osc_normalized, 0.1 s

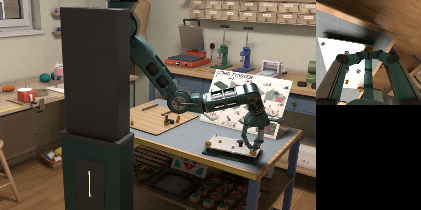R 286 -474 76, -1 1 -100, -92 38 1, 5, tips 0 -11 152, 9 5 152, -9 5 153. Base. Camera -1104 -643 651, 88 37 -29, 40 -92 2

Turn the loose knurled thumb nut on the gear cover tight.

[0.003, 0.001, -0.034, 0.001, 0.002, 0.365, 0.92, 0.000, 0.000, 0.000, 0.000, 0.000, 0.000, 0.000, 0.000, 0.000, 0.000, 0.000, 0.000]
